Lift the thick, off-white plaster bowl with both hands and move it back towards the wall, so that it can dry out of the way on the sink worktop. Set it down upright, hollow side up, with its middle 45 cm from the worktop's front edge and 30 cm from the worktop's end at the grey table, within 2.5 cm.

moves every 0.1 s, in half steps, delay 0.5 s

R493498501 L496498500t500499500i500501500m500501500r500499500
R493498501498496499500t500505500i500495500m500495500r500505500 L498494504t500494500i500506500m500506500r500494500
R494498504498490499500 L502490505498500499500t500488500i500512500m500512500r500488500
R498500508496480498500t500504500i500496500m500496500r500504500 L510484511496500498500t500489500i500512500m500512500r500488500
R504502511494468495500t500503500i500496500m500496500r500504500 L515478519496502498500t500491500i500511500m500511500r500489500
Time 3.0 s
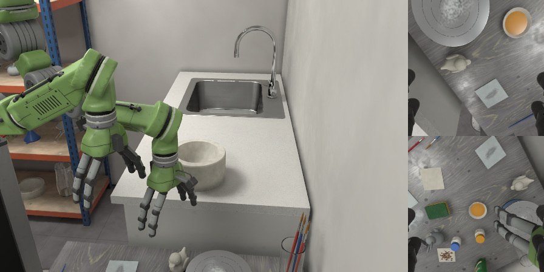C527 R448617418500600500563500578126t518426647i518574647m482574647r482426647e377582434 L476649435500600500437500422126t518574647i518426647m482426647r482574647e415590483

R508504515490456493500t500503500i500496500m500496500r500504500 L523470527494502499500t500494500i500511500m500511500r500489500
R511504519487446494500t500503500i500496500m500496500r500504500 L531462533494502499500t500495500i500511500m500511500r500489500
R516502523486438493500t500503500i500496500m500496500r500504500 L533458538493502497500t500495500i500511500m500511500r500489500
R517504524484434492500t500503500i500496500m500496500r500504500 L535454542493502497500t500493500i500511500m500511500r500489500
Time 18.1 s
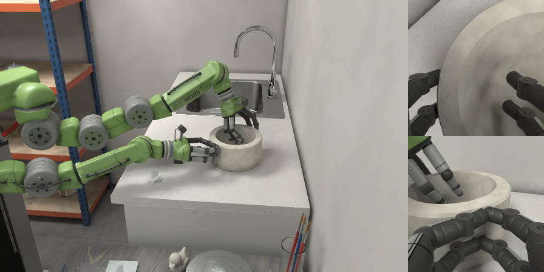C527 R506658531595516528529501404000t518506639i518515645m482508647r482499643e374655483 L536658558544587479429520433067t518541647i518459647m482463647r482541647e438631551

R491510505i500493499m500494497r500499500 L505502494i500531492m500517496
R491508505t500500499i500481493m500482491r500512494 L505502494m500514497
Rt500509495i500470484m500471482r500524485 L504500495i500524494m500509499
R493504501t500513493i500465480m500466478r500529481 L502500496i500520495m500504500
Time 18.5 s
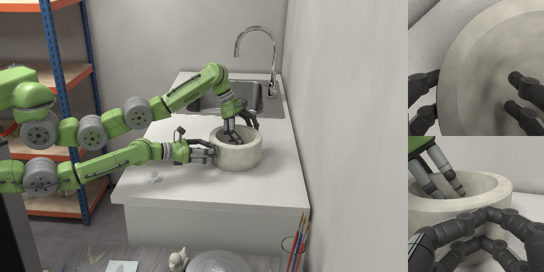C527 R505660531595515529529500404000t518505641i518514646m482508647r482499644e374655483 L536658558545587479429521433065t518542646i518461646m482464646r482542647e438631551

Rr500529481 L500500496i500515496m500500501
R490500497499500502500t500513493 L501496494503504493500i500511497m500495501
R486498491500502500500r500528482 L503492490507504486500i500507499m500488502
R485492481498506499500t500514492 L502486486510504478500i500503500m500486502
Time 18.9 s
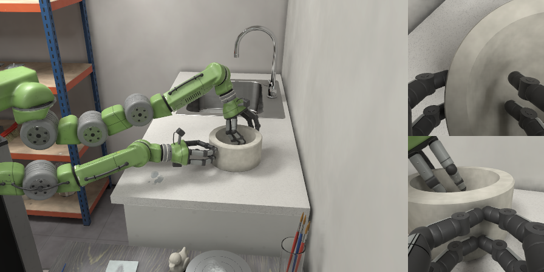C527 R504661531594516530530500405000t518501641i518512646m482507647r482497644e373657483 L539658559546586479429521433056t518542646i518470645m482473644r482542647e439627551

R481490471498510499500t500513493i500468481m500467479r500528483 L502478483513506473500i500498501m500488501
R483490467501514498500t500495504i500486495m500486494r500509498 L499476484515506469500i500494502
R485492466502516496500t500455512i500530507m500532507r500466509 L500476487515506469500i500491502m500496500
R490492471501516498500t500431506i500562501m500555503r500434504 L501482489514504471500i500487501
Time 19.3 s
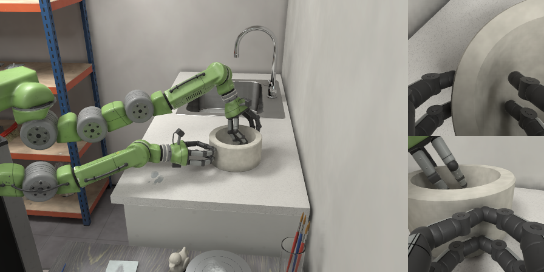C527 R503662531594517530530500405000t518502642i518510646m482507647r482498644e372661483 L540658559548585480428525435050t518542646i518476644m482473645r482542647e439630551

R493492472501514498500t500441500i500562500m500565499r500433500 L503484490513504473500i500488501
R494492475501512498500t500464493i500540493m500544493r500455493 L503488490510504478500i500491500
R496496480501510498500t500485495i500515495r500481494 L502488492508502484500
R496494489 L497492496504502491500i500497500
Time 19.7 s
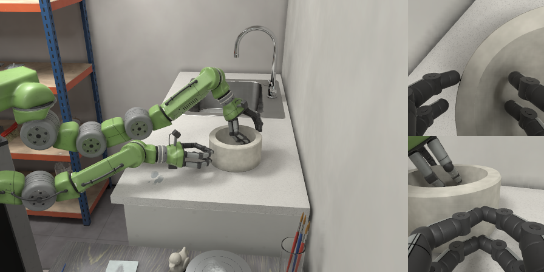C527 R500661524597516520521500402006t519490648i518511648m482510649r482493647e370668482 L542653555566574486434548442055t518542646i518471646m482459646r482542647e436647548

Rt500498499m500502499r500498499
Rt500501500r500501500
Rt500501500m500499500r500501500
hold
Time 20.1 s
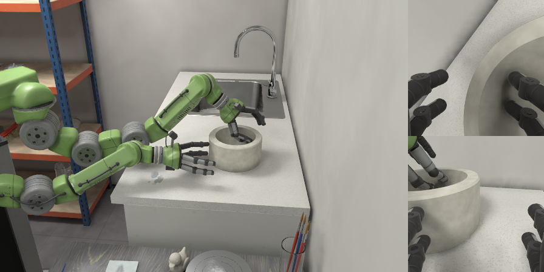C527 R500660519598515512512500401126t519427647i518573648m482573648r482427647e369670482 L544651554577563491442563448066t518542646i518460646m482458646r482542647e434656546

hold
L498496499
hold
hold
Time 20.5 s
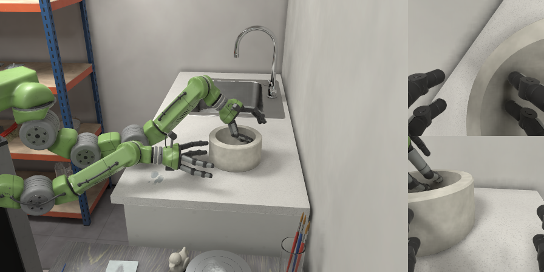C527 R500660518598514511511500401126t519426646i518574647m482574647r482427647e369670482 L543651554578562490442564449068t518542646i518458647m482458646r482542647e434657546

hold
R499496497 L497498496501500498500
R500496496497500501500 L498496495
R500496496 L500496496501498498500
R502496496500502500500 L502496496
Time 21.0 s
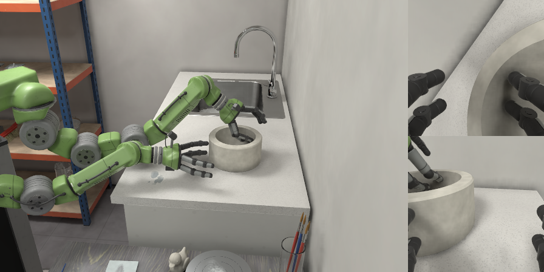C527 R500660518598514511511500401126t519426646i518574647m482574647r482426647e369670482 L544650554577562490442564449068t518542646i518458647m482458646r482542647e434656546

R505496498 L503498499
R505498503 L508498502
R507498503 L510500503
R507498503 L512500503
R504500500 Lt500498500r500496500
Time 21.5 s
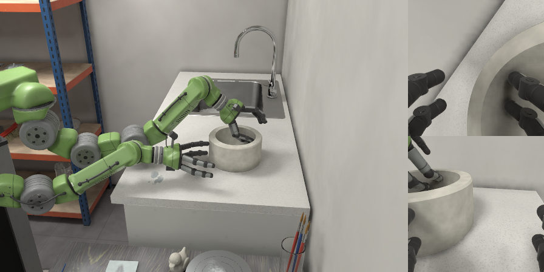C527 R501659517598515510511499401126t519426646i518574647m482574647r482426647e370669482 L544650553578562491443564449068t518542646i518458647m482458646r482542647e434657545

Lt500496500i500504500m500504500r500495500
Lt500494500i500508500m500509500r500491500
L500500500t500494500m500508500
Lt500496500i500502500m500502500r500493500
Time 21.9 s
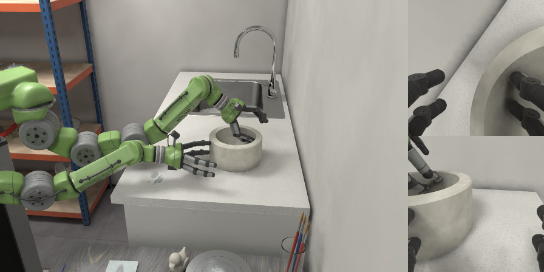C527 R503659518598515510510499401126t519426646i518574647m482574647r482426647e371665483 L546650553578562491443564449069t518544646i518458647m482458646r482545646e435655545

R501498503 L502498501t500498500i500498500m500498500r500495500
R505498503 L504498502t500499500i500496500m500496500r500497500
R507498503 L507498503m500496500
R508498502 L509498504t500499500i500497500r500498500
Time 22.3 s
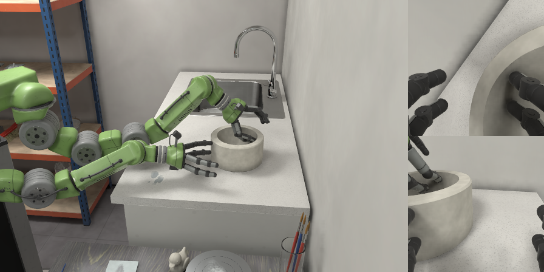C527 R503659518598515510510499401126t519426646i518574647m482574647r482426647e371664483 L546650553578562491443564449061t518541647i518464647m482465646r482543646e435654545

R508498502 L511498505t500500499m500498500
R508498502 L511500505
R505498503 L509500504i500499500m500499500
R504498502t500501501 L507500503t500499500i500499500m500499500r500498500
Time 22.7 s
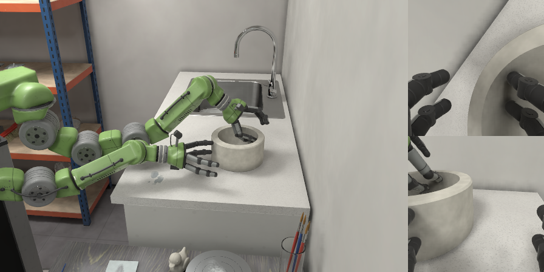C527 R505659519598515510511499401126t518426646i518574647m482574647r482426647e372661483 L547650554578562491443564449063t518541647i518462647m482462646r482542646e436654545

R504498500t500502501 L505500503
R502498501 L505500503t500500501m500499500
L505500503i500499500
R495498497 L507498503
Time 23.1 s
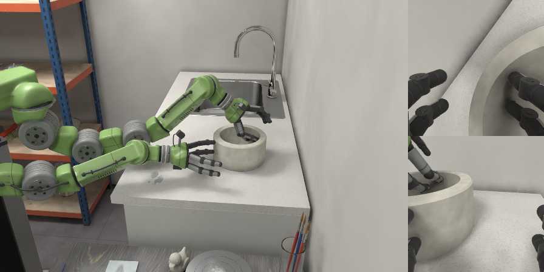C527 R507659520598514511511499401126t518425646i518574647m482574647r482426647e374655483 L549650554578562491443564449065t518542646i518460647m482460646r482542646e436652546

Rt500503501 L511500505
Rt500501501 L515500505
R493498497t500499500 L519502507t500497500i500501500
R490500497 L521502508m500501500
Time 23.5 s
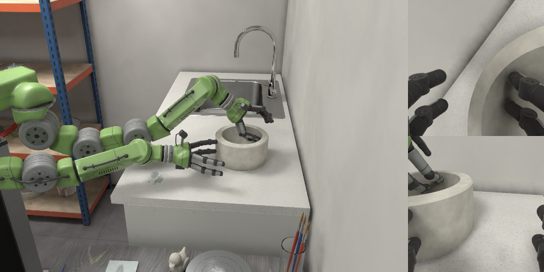C527 R508659520598514511512499401126t518425646i518574647m482574647r482426647e375649484 L551650555578562491443564449066t518542646i518460647m482460646r482542646e437651546

R487500496 L518502509r500496501
R483498494 L518502509r500496501
R481498493 L514502507t500498500
R479498492 L511502505m500499500
